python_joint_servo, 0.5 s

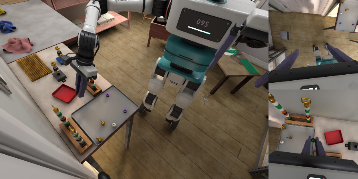R joints 88 58 -91 92 -109 73 52, 586 -365 136, 37 -10 -92, -26 -97 0, 18. L joints 131 37 -94 99 126 -105 65, 380 159 393, 0 0 -100, 0 -100 0, 128. Torso joints 393. Base. Camera 802 9 667, -56 -25 -79, -49 87 8
right.servo_j([1.532, 1.010, -1.587, 1.610, -1.901, 1.272, 0.914])
right.gripper.move(0.018)
left.servo_j([2.286, 0.654, -1.647, 1.735, 2.200, -1.824, 1.143])
left.gripper.move(0.128)
torso.move(0.393)
base.move(0.000, 0.000, 0.000)

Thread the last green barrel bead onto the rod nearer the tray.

right.servo_j([1.617, 1.314, -1.504, 2.004, -1.825, 1.444, 0.957])
right.gripper.move(0.015)
